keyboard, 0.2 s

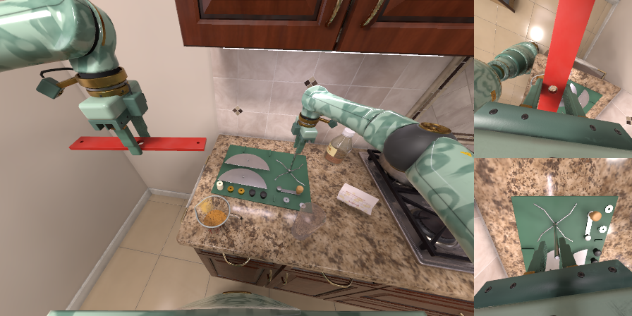R 255 438 499, -1 100 1, 0 1 -100, 25. L -224 234 284, 0 100 0, 0 0 100, 40. Base. Head 0 45. Camera 596, 0 71 71, 100 0 0

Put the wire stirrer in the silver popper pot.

R> x25 L> x10
